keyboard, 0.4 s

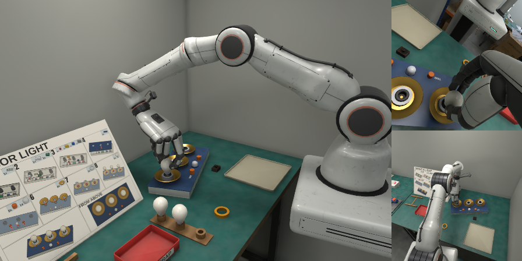R -106 489 926, 1 100 1, 85 0 -53, 32, tips 21 37 175, 34 88 177, 9 93 178, -14 61 79, -31 60 72. Base. Camera 594, 0 37 93, 100 1 0

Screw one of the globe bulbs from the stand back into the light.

> e7 x15 B 0 0 0.1
